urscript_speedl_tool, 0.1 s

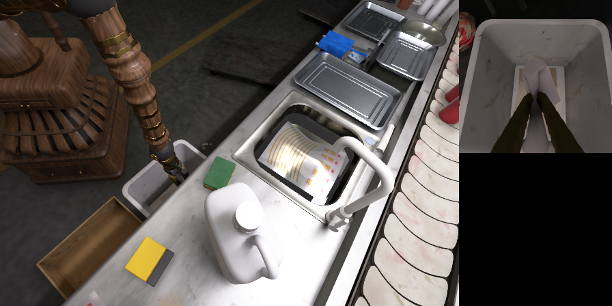R -114 1079 417, 27 95 -15, -48 0 -88, 2. Camera 1409, 7 86 51, 100 -8 0

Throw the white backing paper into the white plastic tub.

speedl(in_tool([-0.077, -0.005, 0.214, 0.00, 0.00, 0.00]), a=5)
rq_move(246)
